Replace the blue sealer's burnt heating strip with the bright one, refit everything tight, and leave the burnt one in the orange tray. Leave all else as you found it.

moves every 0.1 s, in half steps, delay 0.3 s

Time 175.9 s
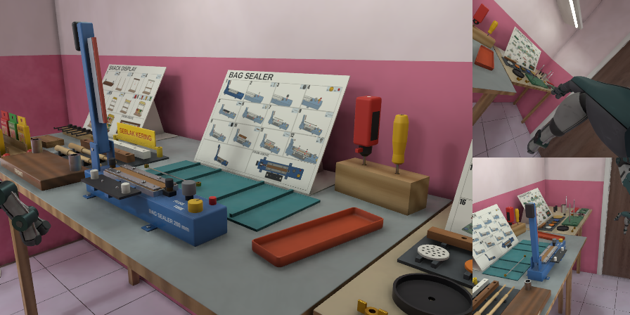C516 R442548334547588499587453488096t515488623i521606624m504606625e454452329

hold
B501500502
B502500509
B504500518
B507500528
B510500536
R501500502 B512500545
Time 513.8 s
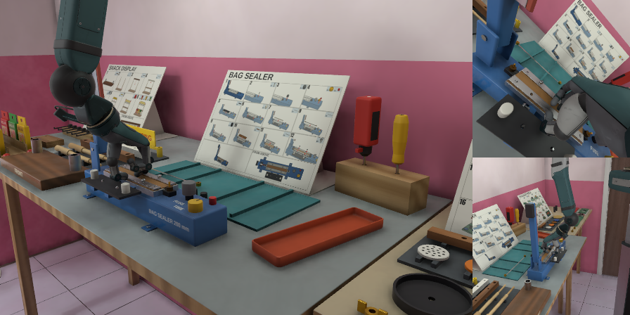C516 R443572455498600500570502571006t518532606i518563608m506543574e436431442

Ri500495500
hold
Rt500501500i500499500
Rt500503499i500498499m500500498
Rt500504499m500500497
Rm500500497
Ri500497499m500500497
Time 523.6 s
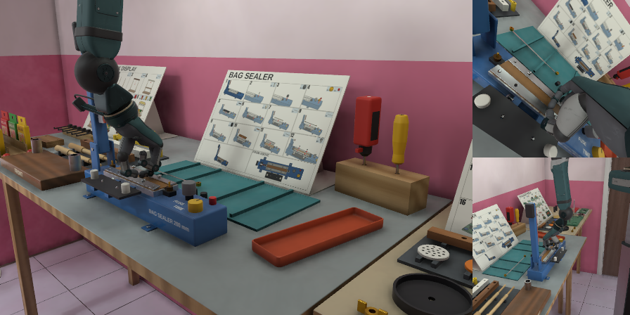C516 R449570449488598486571519568000t518536604i520552605m506545562e440425437

Rt499503503
hold
Rt500505501
R501496497500502500500t500494500i498511500
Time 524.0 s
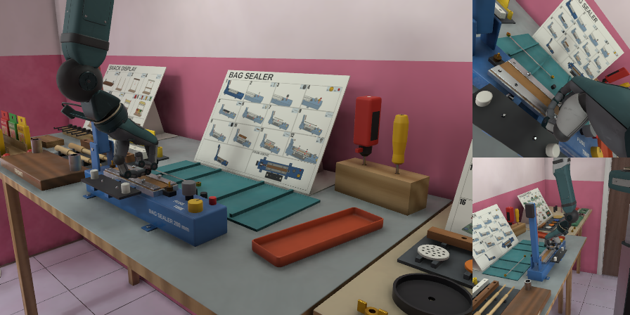C516 R449570449500600496572503569000t518537605i520550606m507543568e441429437

R503486496503508501500t501492500i499511500
R506480493508514503500t500492500i499509500
R510484489512520503500t500496500
R510494484513524505500
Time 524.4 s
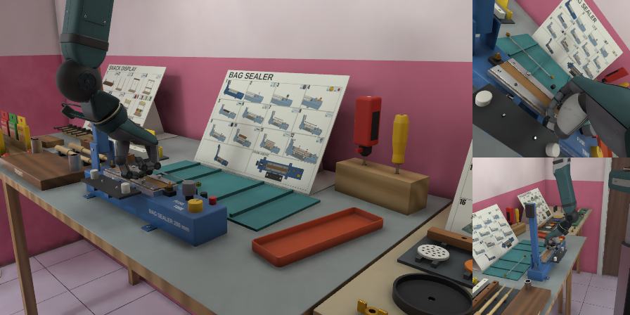C516 R449569449500600496573503569000t517538607i519556608m507544574e441429437

R512502483515526504500
R511510486513524505500
R508520489511518504500
R506524493505510502500
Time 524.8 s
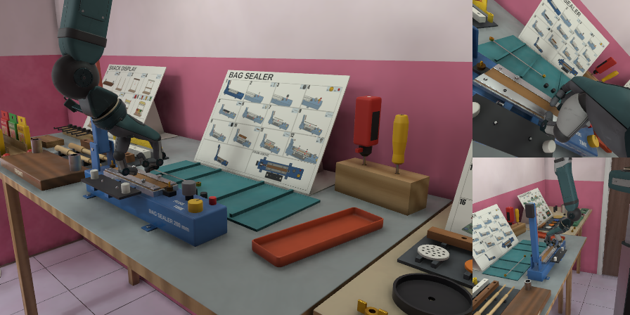C516 R451567447497600505582500557006t518532607i518562608m507544574e443427435

hold
hold
hold
Rt500503500i500497500
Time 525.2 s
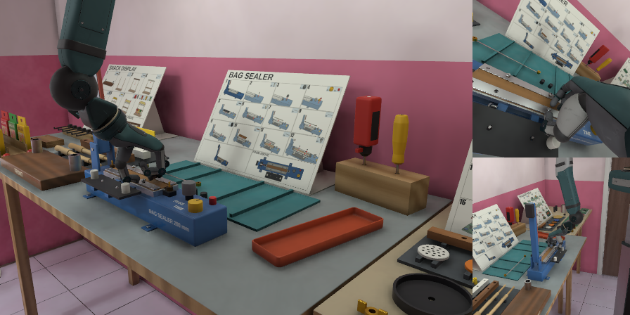C516 R452570445496599512588498548006t517532607i518562608m507544574e445432433

Rt500505500i500495500
hold
Ri501495500
Rt500497500i501495500
Ri501495500
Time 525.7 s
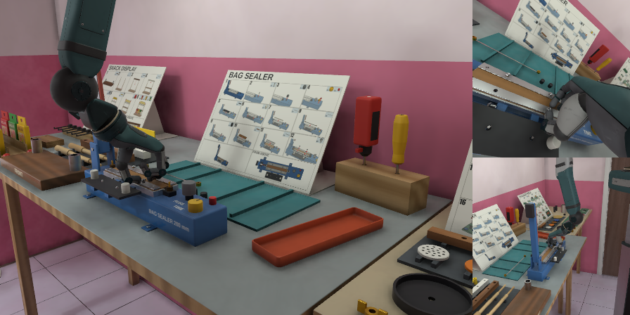C516 R452570445496599512588498548002t518535607i518559608m507544574e445433433

Rt500499499i500499499
Rt500503498i500498497m500500498
Rt501506497i501496496m500500497
hold
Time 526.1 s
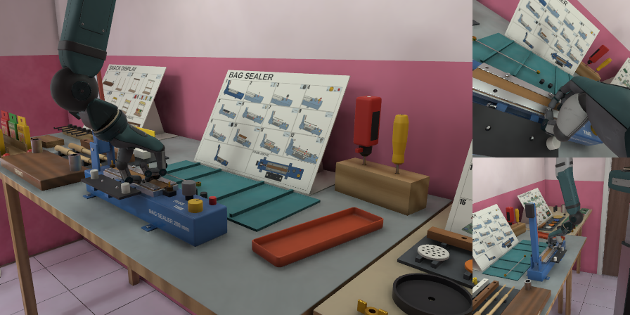C516 R452570445496599512588498548001t517533607i519555609m507544574e445433433

Rt501504498i501494497m500500497
Rm500500497
Rm500500497
Rm500500497
Rm500500497
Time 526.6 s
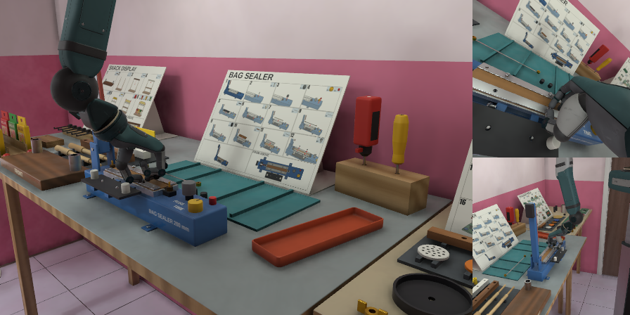C516 R452570445496599512588498548000t518536605i519555607m507544571e445433433

hold
Rm500500497
hold
hold
Rt500504499m500501498
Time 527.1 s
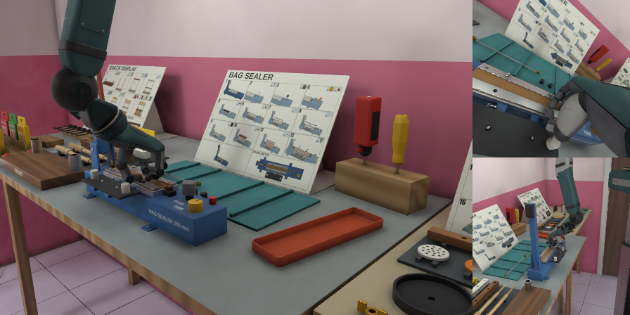C516 R452570445496599512588498548000t518536605i519555607m507544565e445433433

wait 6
Rt501505498i501496498m500500501
Rt500499499i500503499m500500502
Rt500497500i501505500m500500503
Rt497497500i503504500
Rt493499501i506501501m500500502
R500500500t491501500i508497500m500500502
